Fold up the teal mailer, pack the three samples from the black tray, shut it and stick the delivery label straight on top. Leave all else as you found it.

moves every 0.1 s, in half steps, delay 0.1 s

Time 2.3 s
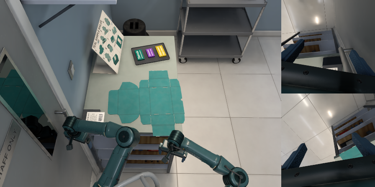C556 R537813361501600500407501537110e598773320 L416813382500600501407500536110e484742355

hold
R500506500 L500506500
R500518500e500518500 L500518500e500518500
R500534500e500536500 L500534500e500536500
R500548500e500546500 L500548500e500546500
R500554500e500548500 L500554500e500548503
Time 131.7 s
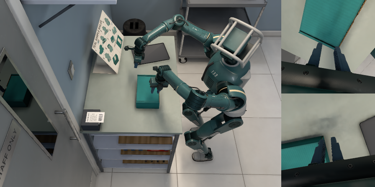C556 R489831535483599500503500600016e560771576 L520827473479598501597520514030e564753409

L492508516515490496500e496506498
L487512528525482496500e493510495
L480516539535474493500e488520491
L470518546545464490500e486530488
L458516551554456488500e484536487
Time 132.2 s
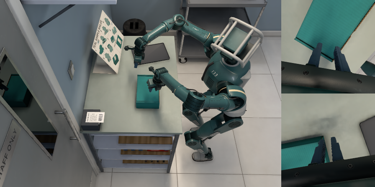C556 R489831535483599500503500600016e560771577 L515831482482596523592508538030e562758407

L446510550560450486500e483540485
L430504547564442485500e482546484
L416500536568434482500e482552481
R500500500 L400498518574428480500e484554480
L388496497574426480500
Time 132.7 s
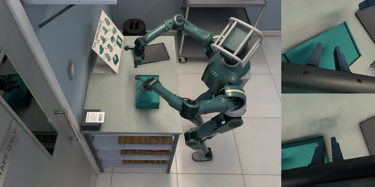C556 R489831535483599500503500600016e560771577 L498832492472576559562467571030e558767404

L380498470572424481500
L377502444569422484500
L382508418569422487500
L392514399564426490500
L403520383556430494500
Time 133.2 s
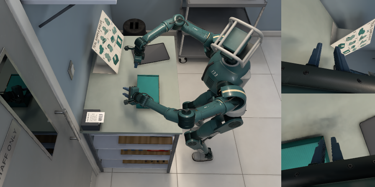C556 R489831535483599500503500600016e560771577 L464834475430536562500414550030e556785397

L420522379550436496500e501538489
L440524382543442499500e503530490
L456522392535450503500e501532492
L470520407528460503500e502522493
L481516428520470502500
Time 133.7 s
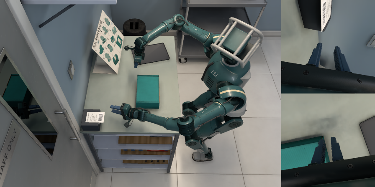C556 R489831535483599500503500600016e560771577 L449839448407519533485402513030e556793395

L490508455511482501500
L495504481506492501500
L498502494
hold
hold
L498502501500500500497
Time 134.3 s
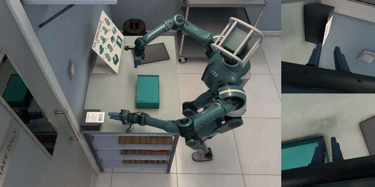C556 R489831535483599500503500600016e560771577 L447841439404516524485401503030e557796394

L484512502500500503500
L470524504
L464526503500500503500
L463516501
L464508500502500503500
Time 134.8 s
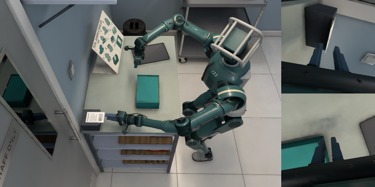C556 R489831535483599500503500600016e560771577 L440845440404514524487401504027e554804400

L470504501
L483504501
hold
L500500500
L499498498498498501473
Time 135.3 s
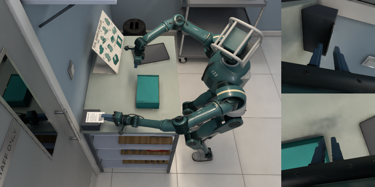C556 R489831535483599500503500600016e560771577 L436846440404513524488401503027e553808404

hold
L500500500500500500500
hold
hold
hold
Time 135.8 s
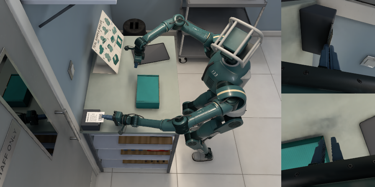C556 R489831535483599500503500600016e560771577 L435845440403512523489401503000e553807404

hold
hold
L520490500e507470479
L538472500
L554442504499500498500
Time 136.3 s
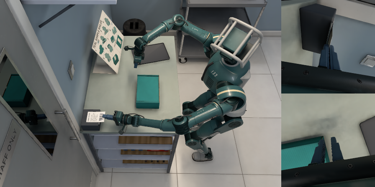C556 R488831535483599500503500600016e560771577 L438844440404512523488401503000e553805402

L557426514499500496500
L568444535
L582470555
L589490568e512488483
L587496569e509506485
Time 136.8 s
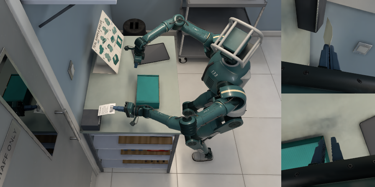C556 R489831535483599500503500600016e560771577 L459831451404514523486401503000e559788391

L586498570e502504496
L584496568e495494509
L587498572e490494516
L588498570e484498525
L587498572e481500530
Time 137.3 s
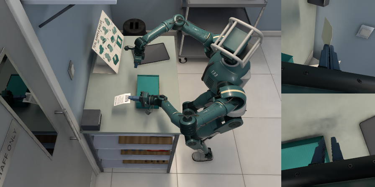C556 R489831535483599500503500600016e560771577 L480831468404514523486401503000e558788392

L584498568e476504544
L586500570e474508551
L584498568e473508562
L587500569e472512571
L584498568e473516572
